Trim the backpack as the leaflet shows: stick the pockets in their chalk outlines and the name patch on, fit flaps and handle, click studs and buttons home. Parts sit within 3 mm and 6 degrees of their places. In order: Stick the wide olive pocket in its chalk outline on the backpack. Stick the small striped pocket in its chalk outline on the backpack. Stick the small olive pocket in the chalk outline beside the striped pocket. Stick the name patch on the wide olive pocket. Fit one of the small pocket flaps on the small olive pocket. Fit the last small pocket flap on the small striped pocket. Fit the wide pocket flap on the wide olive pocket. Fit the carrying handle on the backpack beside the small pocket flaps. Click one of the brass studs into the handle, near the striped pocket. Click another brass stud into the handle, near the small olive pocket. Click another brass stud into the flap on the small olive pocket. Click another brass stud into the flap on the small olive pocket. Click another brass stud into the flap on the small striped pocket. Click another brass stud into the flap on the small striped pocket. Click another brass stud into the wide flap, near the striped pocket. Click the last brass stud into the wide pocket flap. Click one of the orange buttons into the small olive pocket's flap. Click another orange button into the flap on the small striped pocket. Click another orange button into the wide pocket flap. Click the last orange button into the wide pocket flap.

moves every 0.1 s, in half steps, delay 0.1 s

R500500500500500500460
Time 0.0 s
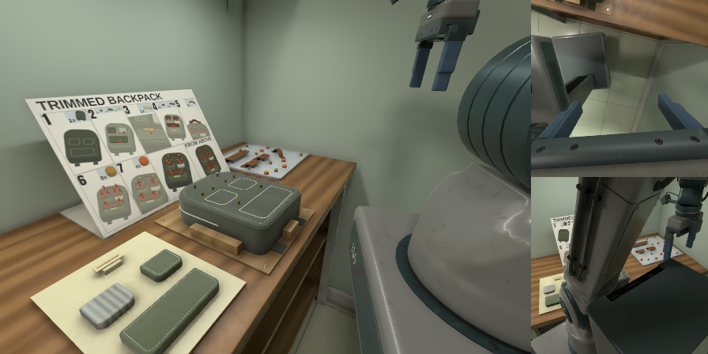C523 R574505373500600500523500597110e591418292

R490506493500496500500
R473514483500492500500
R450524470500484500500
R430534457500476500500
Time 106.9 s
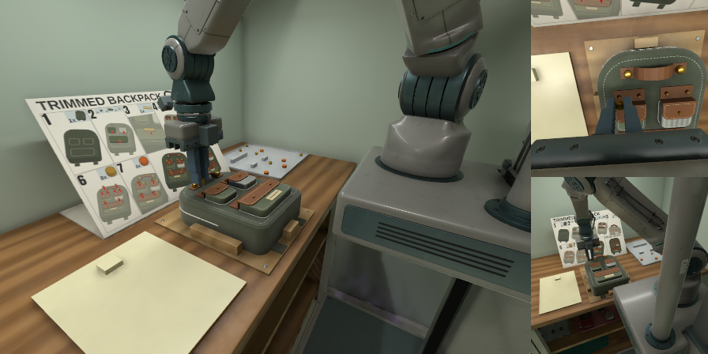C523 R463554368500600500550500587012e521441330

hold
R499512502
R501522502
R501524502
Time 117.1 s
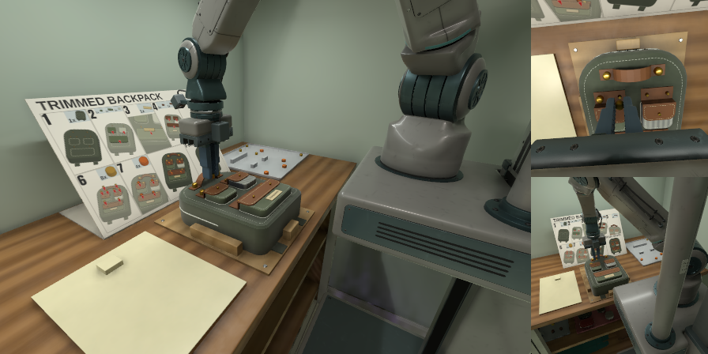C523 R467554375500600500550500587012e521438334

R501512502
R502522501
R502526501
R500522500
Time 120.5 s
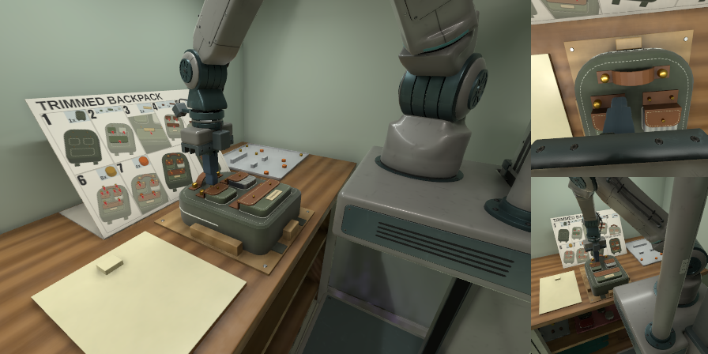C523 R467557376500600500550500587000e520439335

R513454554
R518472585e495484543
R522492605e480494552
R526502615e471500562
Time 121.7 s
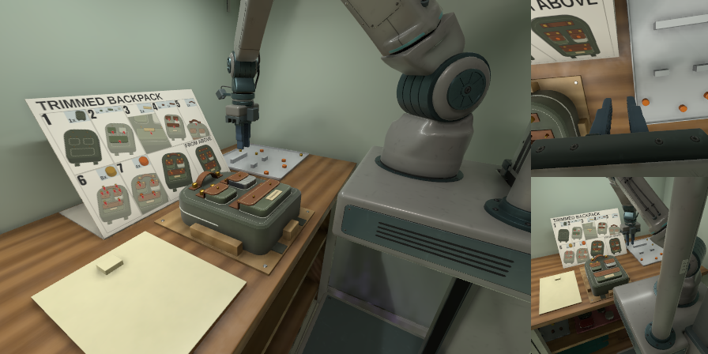C523 R482556439500600500550500587021e507441376

R520526611
R518526612
R517524614
R514524613
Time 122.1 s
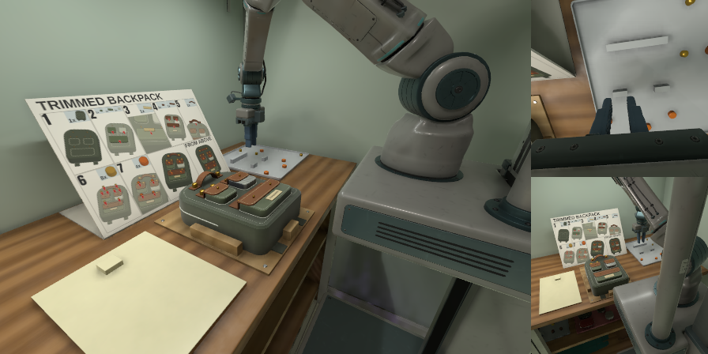C523 R486561463500600500550500587021e503450394

R510524612e491558583
R507528607
R508530599
R505530573
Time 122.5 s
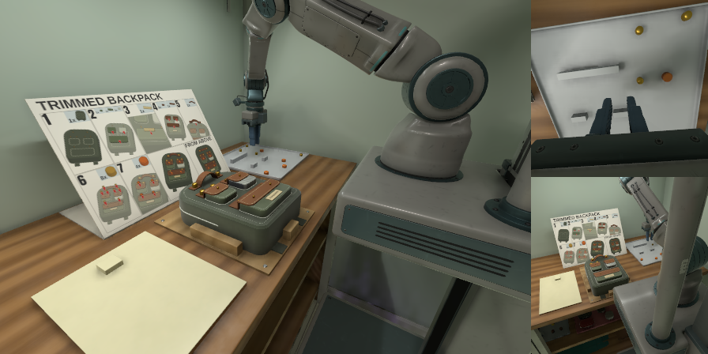C523 R488567485500600500550500587021e503463411

R502528542
R499518516
hold
hold
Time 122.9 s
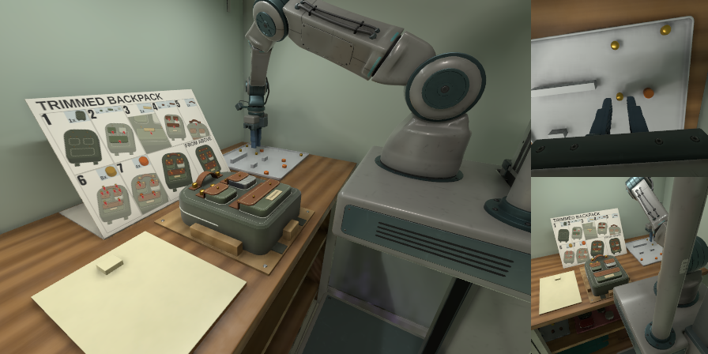C523 R489571491500600500550500587021e503467416

hold
hold
R500512500
R500524500
R500530500
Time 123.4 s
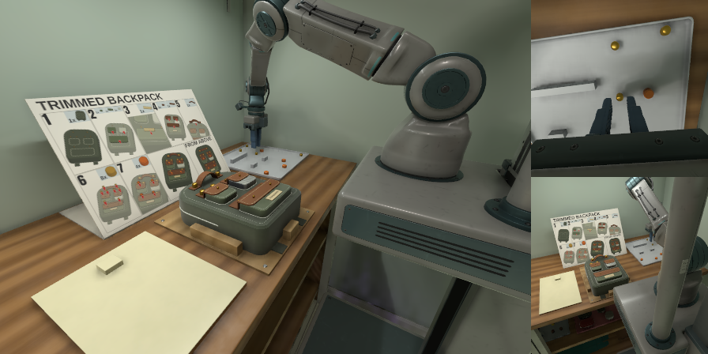C523 R489572491500600500550500587021e503469417

R502528501
R502522501
R500514500
R498508499
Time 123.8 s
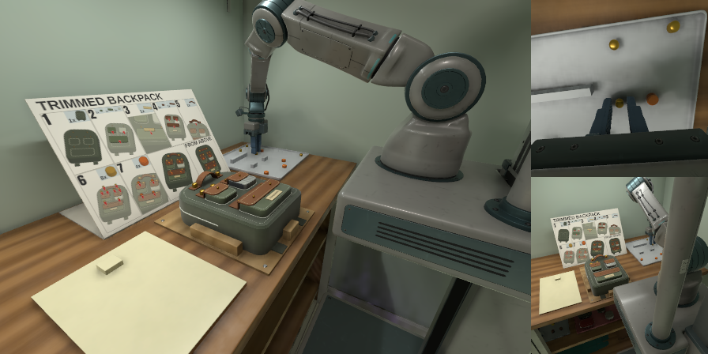C523 R489578491500600500550500587021e502471418

hold
R500500500
R502500501500500500479
hold
R500500500
hold
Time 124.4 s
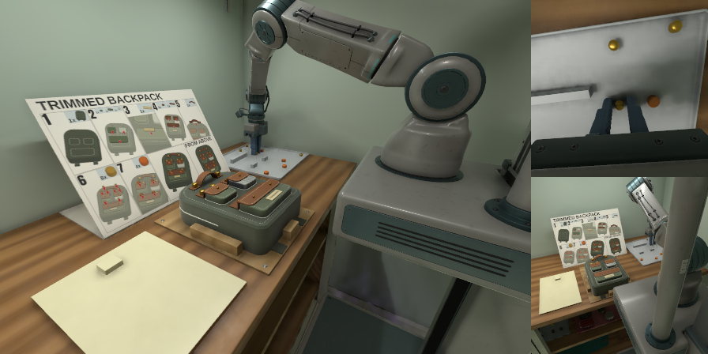C523 R489578491500600500550500587021e502471418

hold
hold
hold
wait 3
R500482500e497494491
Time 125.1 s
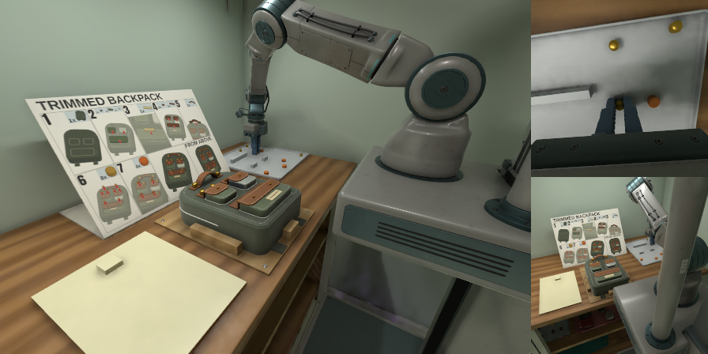C523 R489578491500600500550500587011e502471418

R499464496
R496450478
R494448456
R491456428
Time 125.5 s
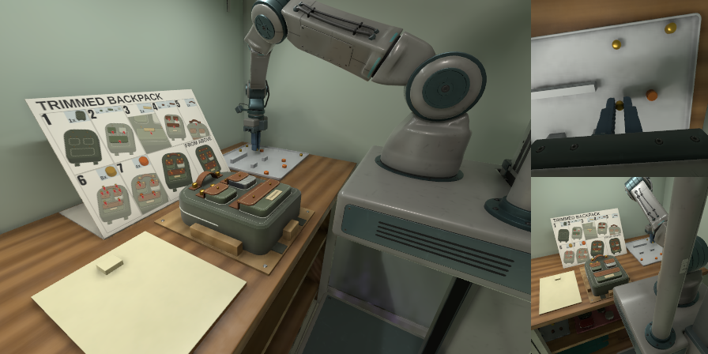C523 R488571488500600500550500587011e502464412

R486466408
R485472397e496452417
R485474397e499456416
R485474397e504456418
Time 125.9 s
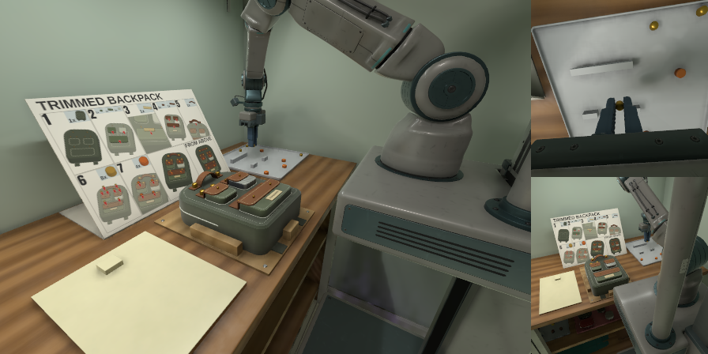C523 R486564469500600501550500587011e502453396

R485474397e510456419
R485476397
R485476397
R485476397
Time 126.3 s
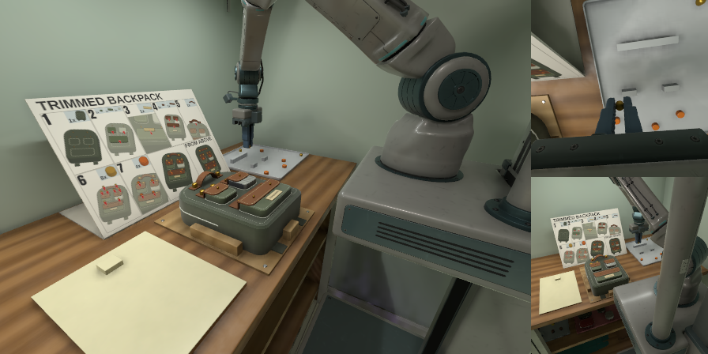C523 R482558447500600500550500587011e505444379

R485476397e522470421
R485478397
R484480397
R485484397
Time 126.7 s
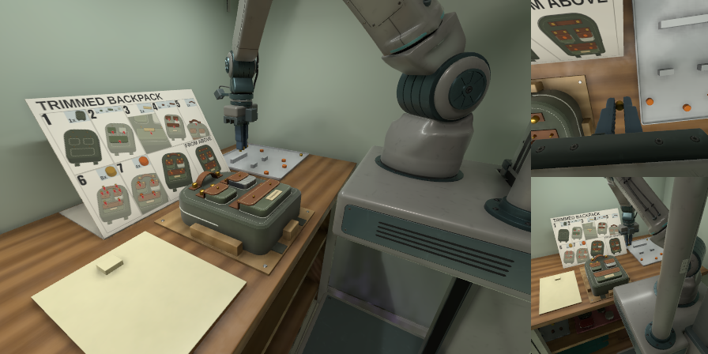C523 R479554425500600500550500586011e511438363

R486488395e530484430
R485494393e528490429
R484498395e528494435
R486502402e526498441
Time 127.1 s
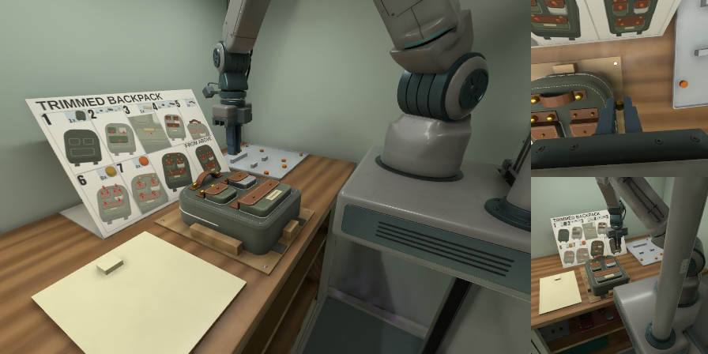C523 R475551403500600500550500586011e517435349

R488506410
R491512433
R494516458
R497512482
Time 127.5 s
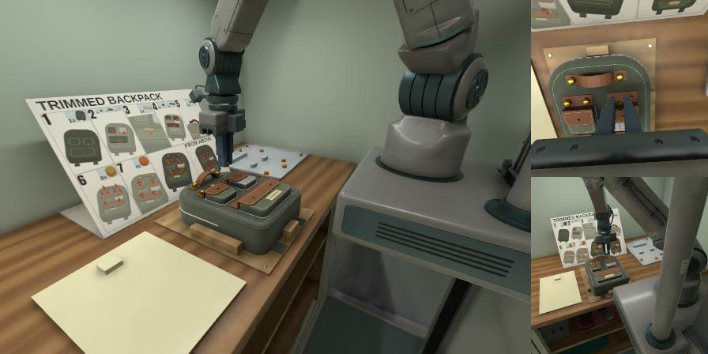C523 R473553387500600500550500587011e520436341

hold
hold
hold
R500512500
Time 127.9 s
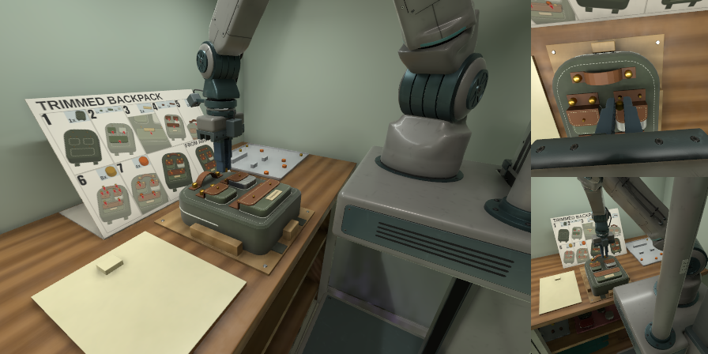C523 R473554385500600500550500587011e520436340

R502522501
R502526501
R500522500
R500518500
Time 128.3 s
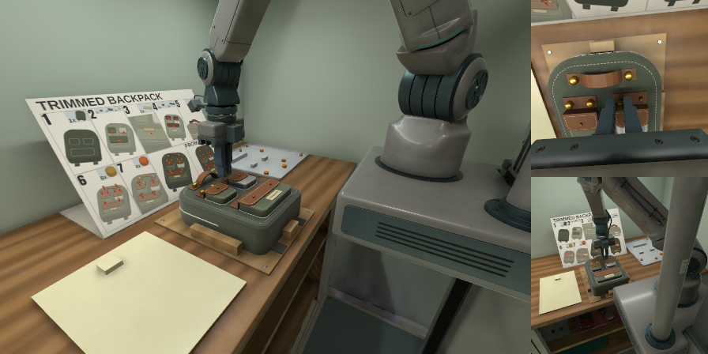C523 R473558385500600500550500587011e517438341

R500512500
R500506500
hold
R500502500
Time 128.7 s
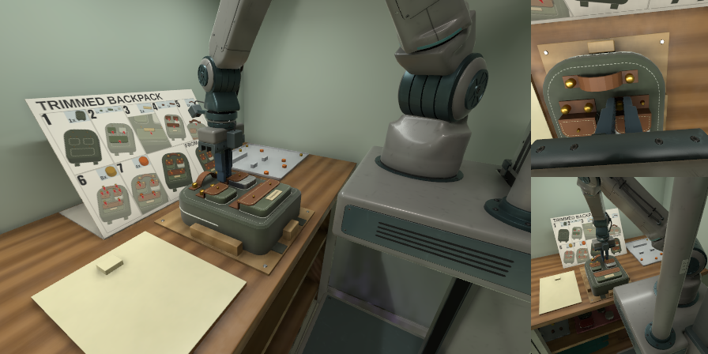C523 R473560385500600500550500587011e516439341

hold
R500500500
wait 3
R500500500500500500510
R500500500500500500507
hold
hold
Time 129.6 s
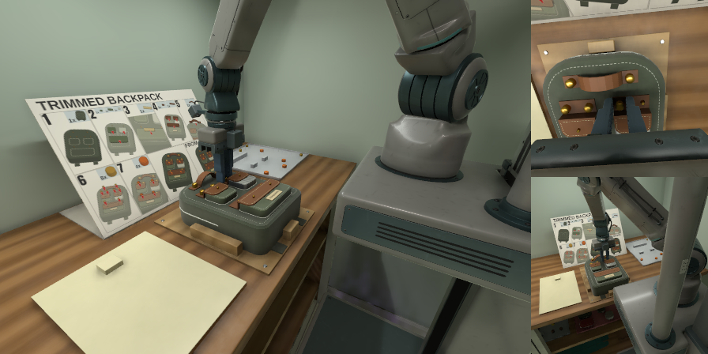C523 R473560385500600500550500587018e516439341

hold
R500492500
R500482500
R502482501
hold
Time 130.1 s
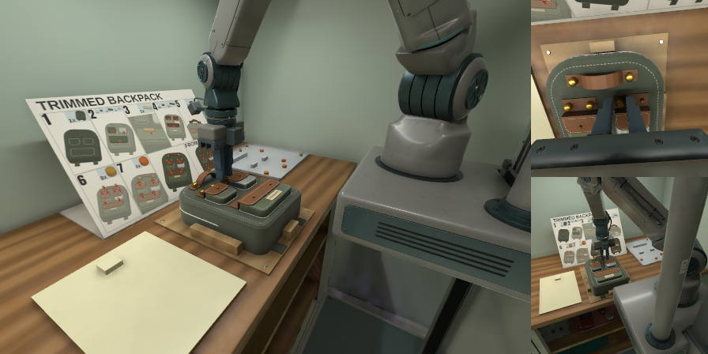C523 R473558385500600500550500587018e518437341

hold
R500500500500500500482
hold
hold
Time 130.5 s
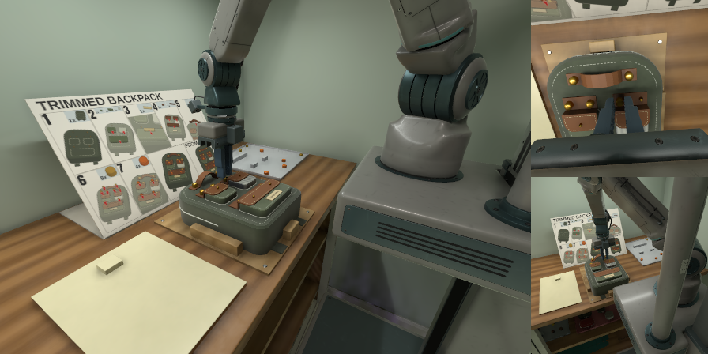C523 R473558385500600500550500587000e518437341

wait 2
R500504500
R500510500
R499514502
R499516502
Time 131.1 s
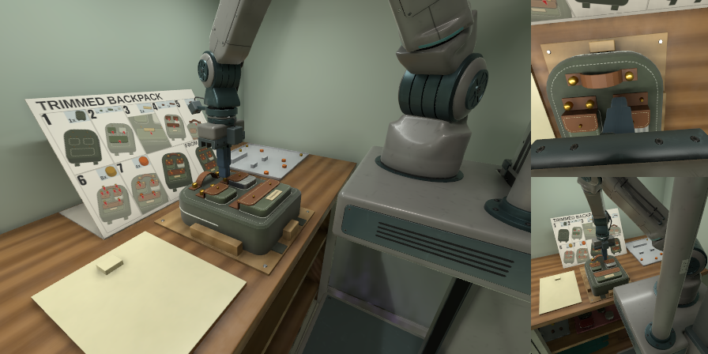C523 R473558385500600500550500587000e518438341

R500518500
hold
hold
hold
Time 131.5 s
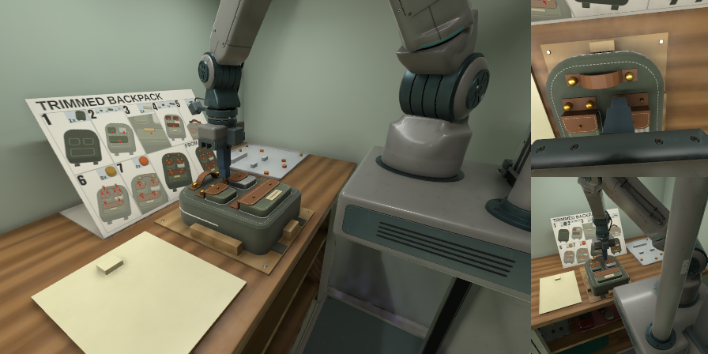C523 R473559385499600500550500587000e517438342

R499494502
R501472504
R503456524
R510456549e511480518
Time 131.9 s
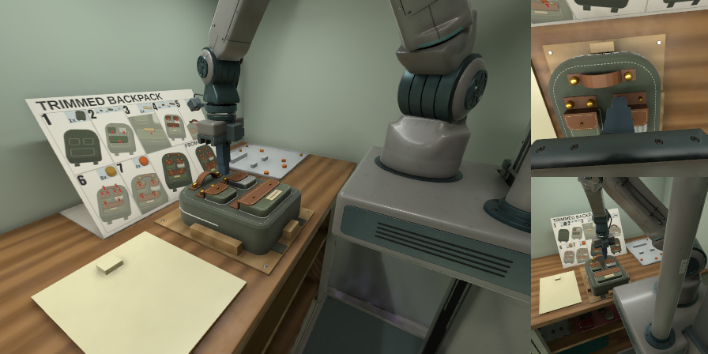C523 R473554387500600500550500587000e520435342

R514474577
R517492595
R518502606
R519506608500500500521e469512562
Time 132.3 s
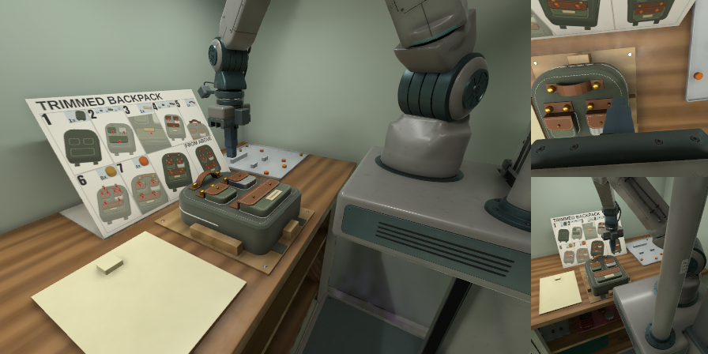C523 R477551406500600500550500587000e517434353

R520510606
R520512605
R520514605
R518518604
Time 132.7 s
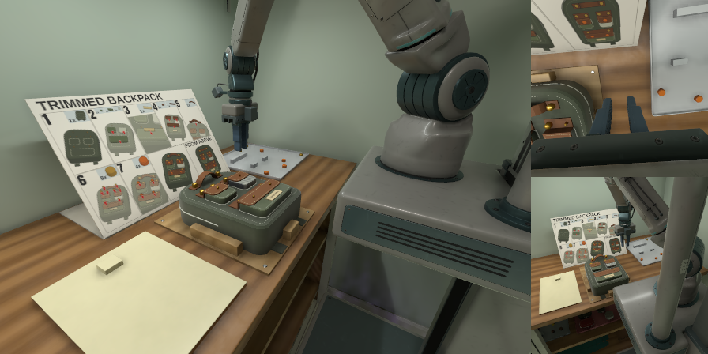C523 R481553428500600500550500587021e511438368

R517518603e472532571
R516520605e473536569
R510520605
R501520605
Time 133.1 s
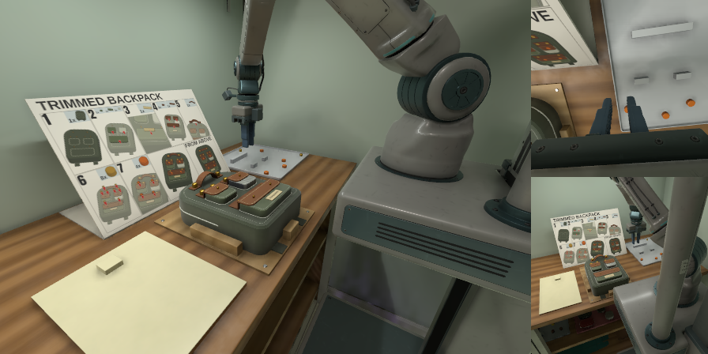C523 R484557450500600500550500587021e505445383

R491520604
R481520603
R473520601
R470520599e485568571
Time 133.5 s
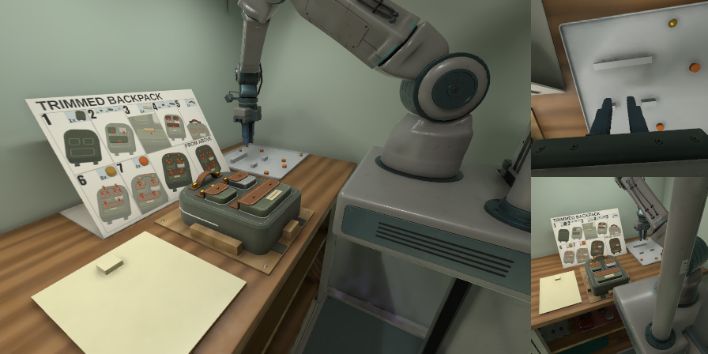C523 R481562472500600500550500587021e502456400

R467520601
R466520598
R467522594
R470524585
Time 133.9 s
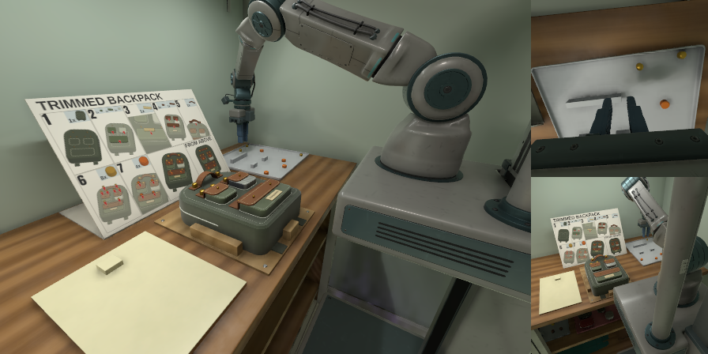C523 R474566492501600500550500587021e501472416

R477526560
R488526534
R494516513
hold
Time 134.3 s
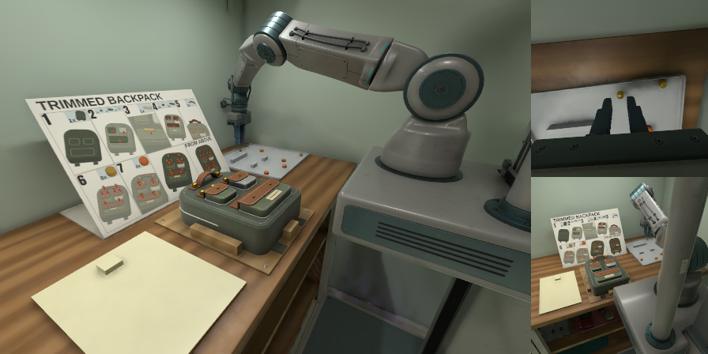C523 R471571501500600500550500587021e503482425

hold
hold
hold
R499512502
R499522502
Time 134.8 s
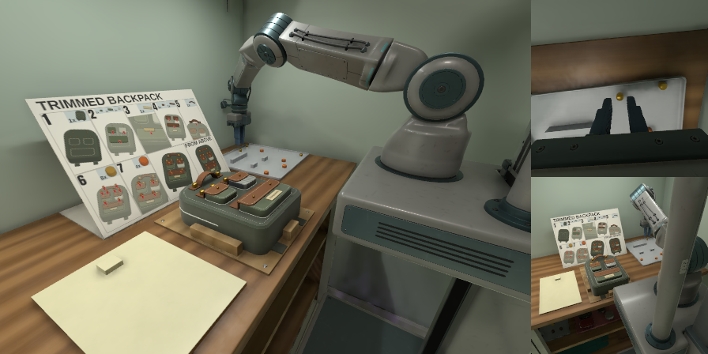C523 R471571501500600500550500587021e503482425

R500530500
R501528498
R500522500
R500514500
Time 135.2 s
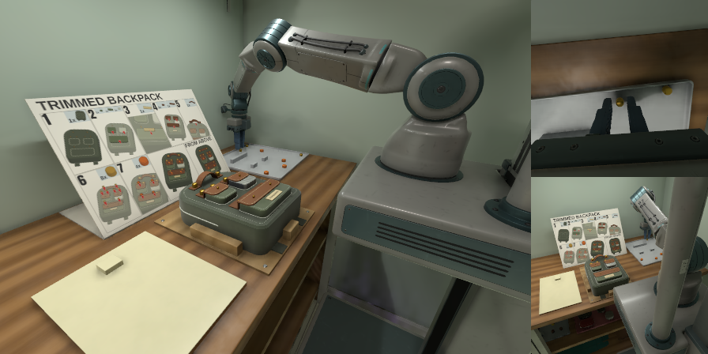C523 R471577501500600500550500587021e503485426

R500508500
hold
hold
R502500501500500500479
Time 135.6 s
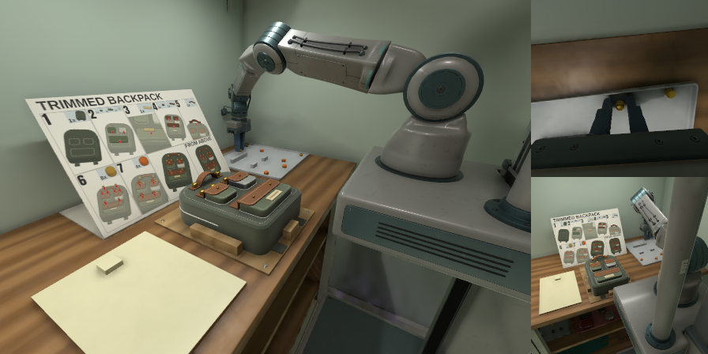C523 R471578501500600500550500587021e503486426

hold
hold
hold
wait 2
R500482500
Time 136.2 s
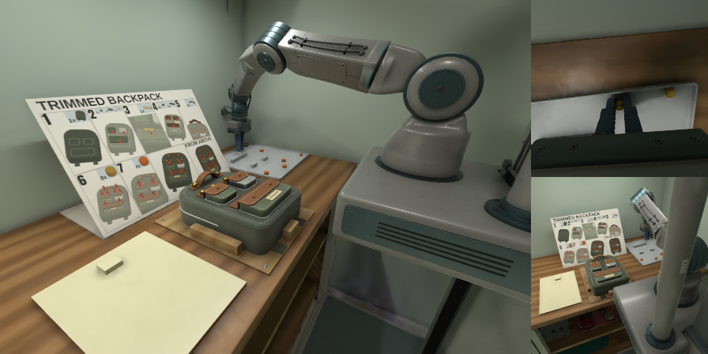C523 R471578501500600500550500587011e503486426

R499464496e496480486
R503450476
R510450453
R516456427
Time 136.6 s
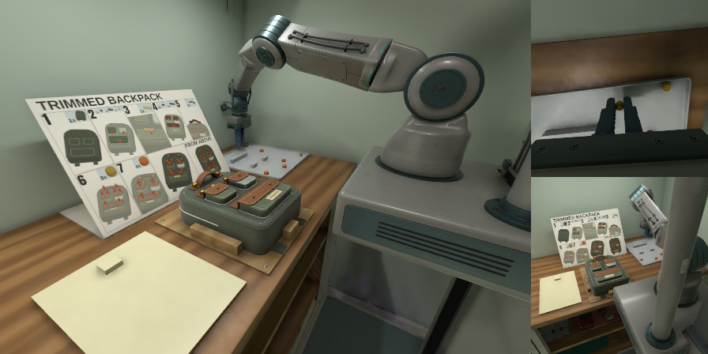C523 R472571498500600500550500587011e501477420

R520466408
R521474396
R522476394e495434413
R521478396
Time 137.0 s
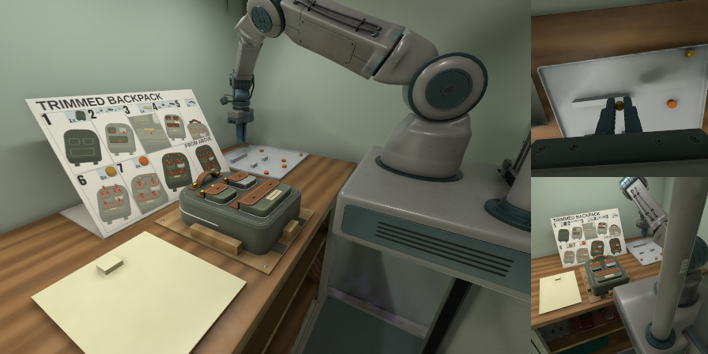C523 R476564479499600501550500587011e500461403

R520478395
R516478394
R514478393
R507478394e519454418
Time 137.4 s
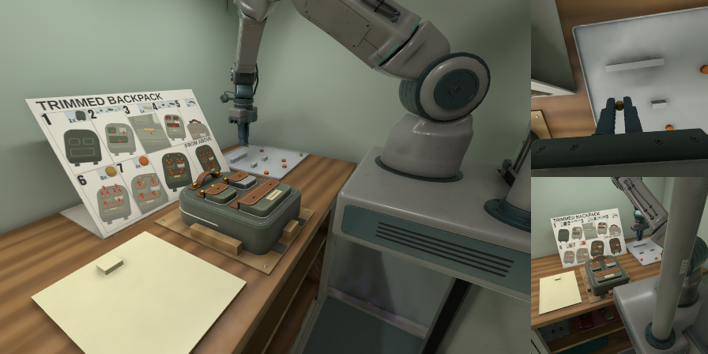C523 R479559457499600501550500587011e503448386

R503478394
R497478393
R495478394
R495480394
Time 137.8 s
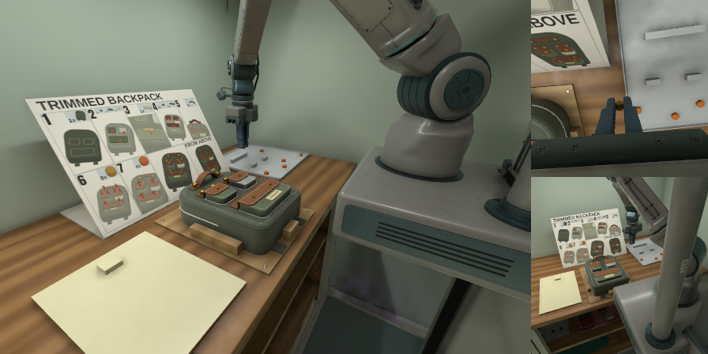C523 R479555434499600500550500587011e509439370

R495482394e532476424
R495488392
R495492392
R496498398
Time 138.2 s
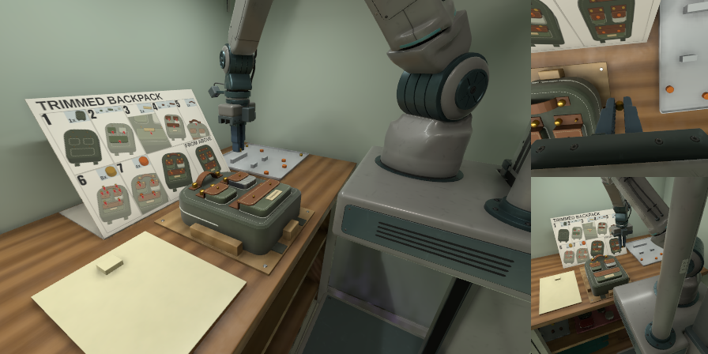C523 R478552411500600500550500587011e516434354

R495504406
R496512430
R496516457e502508471
R500512481e496510484
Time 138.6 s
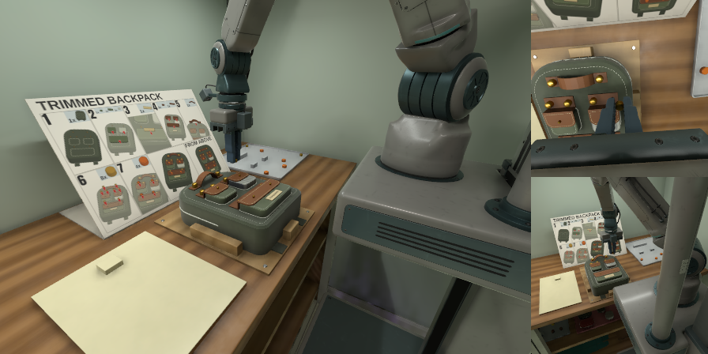C523 R477553394500600500550500587011e520434346

Re497504495
R500500500
hold
R499502502
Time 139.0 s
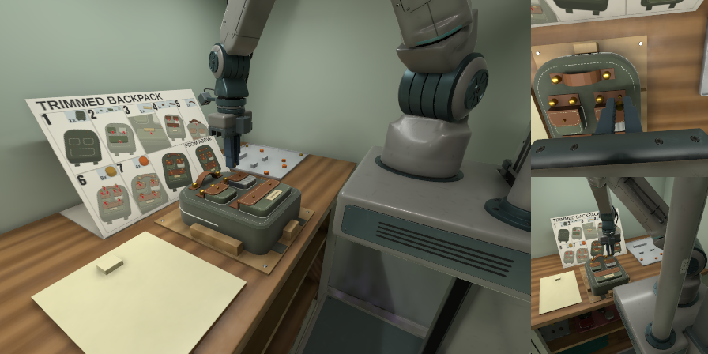C523 R477554393500600500550500587011e520434345

R500512500
R502522501
R502524501
R499522502
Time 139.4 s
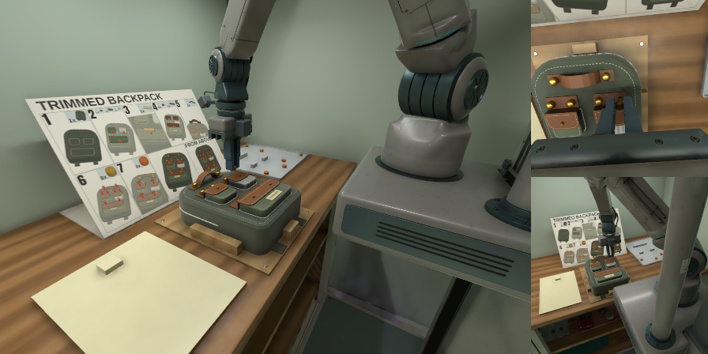C523 R477557393500600500550500587011e518436346

R499518502
R500514500
hold
hold
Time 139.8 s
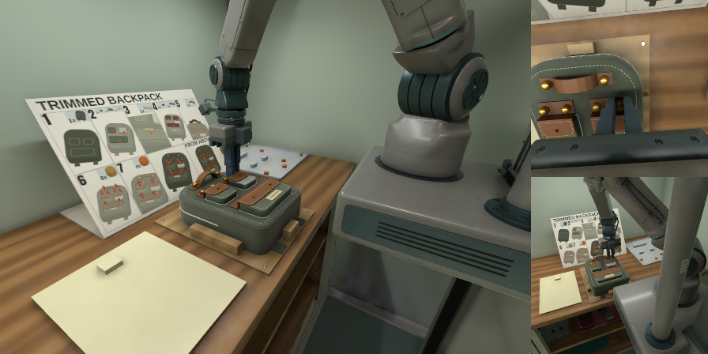C523 R477561393500600500550500587011e516437347

R500502500500500500510
R500502500500500500507
R499498502
R499486502
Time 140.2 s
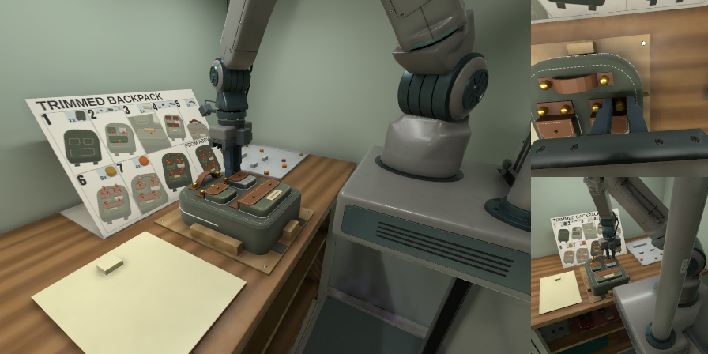C523 R477561393500600500550500587018e516437347

R500478500
R501484498
hold
hold
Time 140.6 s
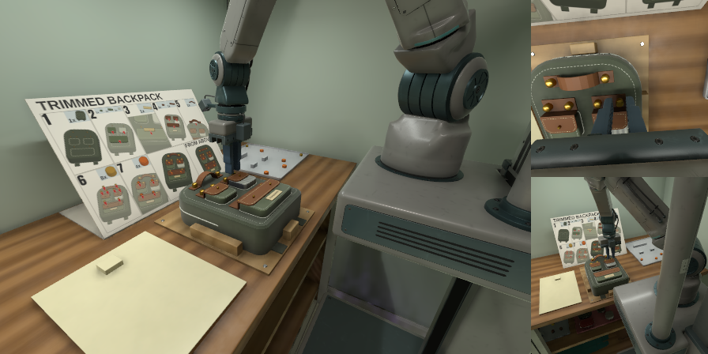C523 R477558393500600500550500587018e518436346

R499500502500500500482
hold
hold
hold
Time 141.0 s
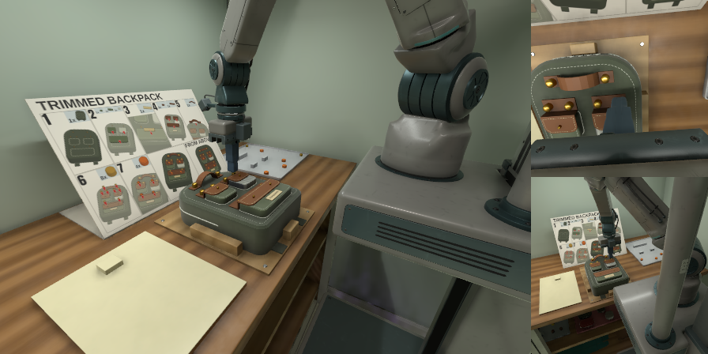C523 R477558393500600500550500587000e517436346

hold
R502506501
R500512500
R500514500
R500518500
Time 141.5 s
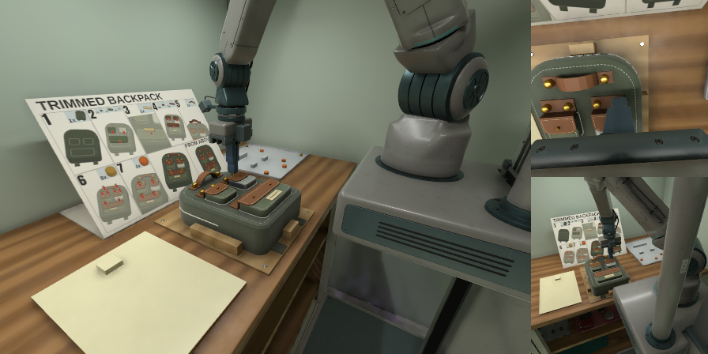C523 R477559393499600500550500587000e517436347

hold
hold
R500494500
R503472503501502498500
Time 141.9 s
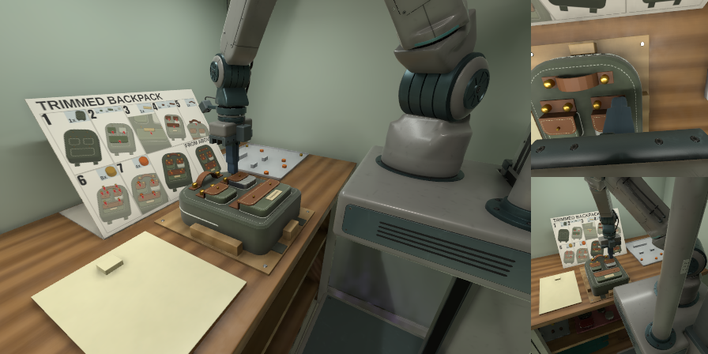C523 R477558393500600500550500587000e517436347

R513456521502512501500e524480497
R528456546501522502500e520480508
R541476571500532500500
R550496589500540500500
